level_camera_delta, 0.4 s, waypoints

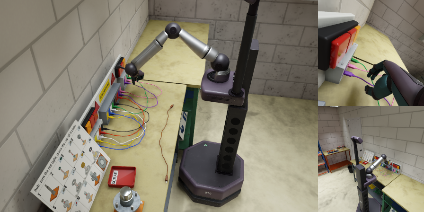R -166 1116 1691, -9 98 17, 37 -12 92, 23, tips 15 28 124, 24 66 125, 7 65 125, -10 41 65, -21 39 59. Base. Camera 2070, 0 62 78, 100 0 0

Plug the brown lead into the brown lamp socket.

R597497424494579502499t501500500i500501500m500500500r500500500l500500500 B500500500
